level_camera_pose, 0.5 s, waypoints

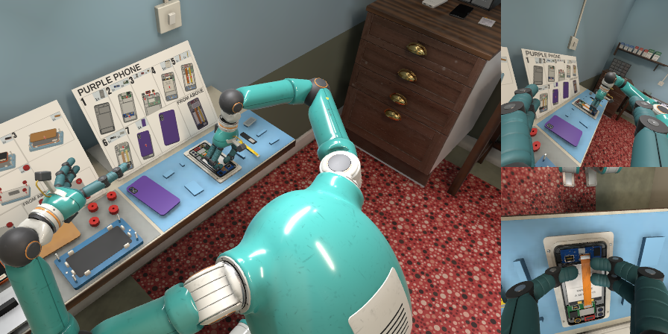R -52 946 924, -12 99 -11, -70 -16 -70, 15, tips 0 -17 131, 12 15 131, -12 15 131. L -315 677 640, 34 7 94, 90 -31 -30, 126, tips 0 75 145, 12 -74 147, -12 -74 147. Base. Camera 967, 3 72 70, 100 -4 0
R487737481488599489430484430015t500500500i500500500m500500500 L421669410534507594590469470126t500500500i500500500m500500500 B500500500

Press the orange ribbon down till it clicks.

R487736481487599490424484437015t500501499i500499500 L421669410533507594590469470126 B501500500
